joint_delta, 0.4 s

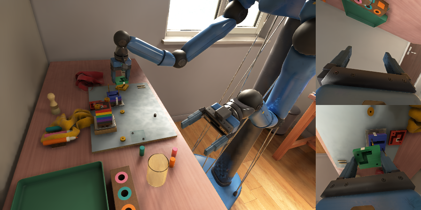R joints -4 43 73 -10 -113 73, 668 -213 167, 5 -15 -99, 96 29 1, 67. L joints 17 -15 144 -1 -57 8, 489 341 266, 91 28 -31, -34 93 -13, 94. Torso joints 805. Base. Camera 715 651 626, -25 -77 -59, -97 24 9

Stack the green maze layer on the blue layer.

R492583323503577580490 B500500500
